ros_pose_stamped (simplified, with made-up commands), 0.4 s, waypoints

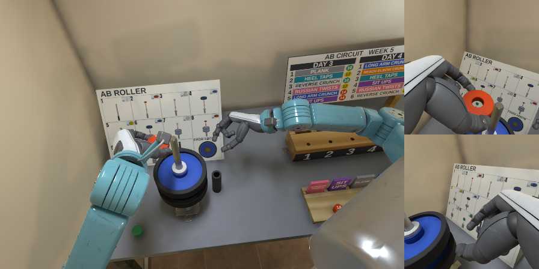R 531 -52 1044, 3 79 -62, 100 -4 0, 16, tips 15 25 124, 15 69 126, 6 44 74. L 520 134 1196, 21 -65 -73, -95 -31 0, 30, tips 15 -14 124, 16 -75 125, 6 -45 63. Base. Camera 140 232 1683, 54 -32 -78, -56 -83 -5
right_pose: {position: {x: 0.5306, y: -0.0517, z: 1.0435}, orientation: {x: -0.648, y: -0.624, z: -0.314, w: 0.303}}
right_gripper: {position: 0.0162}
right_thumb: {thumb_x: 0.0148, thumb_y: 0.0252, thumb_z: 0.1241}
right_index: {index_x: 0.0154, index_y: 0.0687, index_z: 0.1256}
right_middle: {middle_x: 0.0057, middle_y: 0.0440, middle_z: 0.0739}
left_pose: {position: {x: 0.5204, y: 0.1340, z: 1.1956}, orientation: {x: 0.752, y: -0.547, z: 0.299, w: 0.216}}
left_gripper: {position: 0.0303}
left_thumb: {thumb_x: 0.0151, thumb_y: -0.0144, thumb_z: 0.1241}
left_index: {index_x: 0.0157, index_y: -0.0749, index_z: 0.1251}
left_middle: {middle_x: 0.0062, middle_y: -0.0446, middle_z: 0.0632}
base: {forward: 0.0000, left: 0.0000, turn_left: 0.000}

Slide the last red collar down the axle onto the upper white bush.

right_pose: {position: {x: 0.5165, y: -0.0663, z: 0.9829}, orientation: {x: -0.715, y: -0.581, z: -0.296, w: 0.254}}
right_gripper: {position: 0.0369}
right_thumb: {thumb_x: 0.0148, thumb_y: 0.0112, thumb_z: 0.1241}
right_index: {index_x: 0.0154, index_y: 0.0825, index_z: 0.1251}
right_middle: {middle_x: 0.0056, middle_y: 0.0439, middle_z: 0.0739}
left_pose: {position: {x: 0.5318, y: 0.0995, z: 1.1897}, orientation: {x: 0.751, y: -0.547, z: 0.299, w: 0.216}}
left_gripper: {position: 0.0148}
left_thumb: {thumb_x: 0.0181, thumb_y: -0.0334, thumb_z: 0.1211}
left_index: {index_x: 0.0176, index_y: -0.0560, index_z: 0.1211}
left_middle: {middle_x: 0.0062, middle_y: -0.0446, middle_z: 0.0631}
base: {forward: 0.0000, left: -0.0001, turn_left: 0.000}
